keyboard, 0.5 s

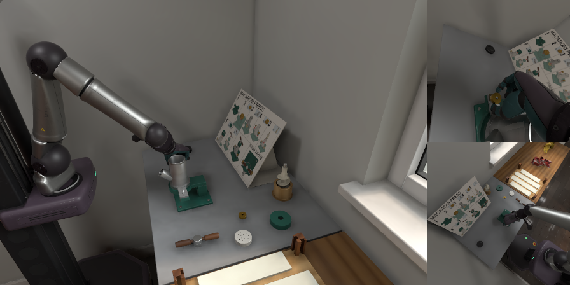R -178 598 852, 0 100 0, 35 0 94, 18, tips 13 24 125, 18 70 126, 6 43 73, -9 40 65, -22 39 59. Base. Camera 700, -3 50 87, 100 5 0

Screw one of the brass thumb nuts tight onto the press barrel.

> f1 x18 thumb 1 20 -4 index 0 -19 -4 middle 0 0 -3 ring -1 0 -3 little 1 0 -3
